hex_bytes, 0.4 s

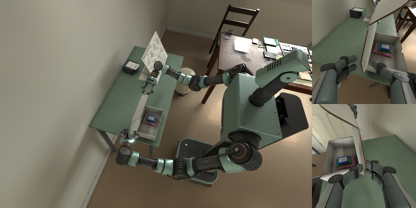R -36 942 685, -39 60 -70, -88 -1 48, 0, tips 0 -9 145, 12 5 146, -12 6 146. L -123 942 372, 3 60 80, 100 1 -5, 33, tips 0 26 146, 12 -25 146, -12 -25 146. Base. Camera 1906, 4 84 53, 100 -5 0

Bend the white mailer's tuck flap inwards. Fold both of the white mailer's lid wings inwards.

800800800800800800FFF800800800800800800800810806800802808800800800D408007A480080085180180084C801800800800
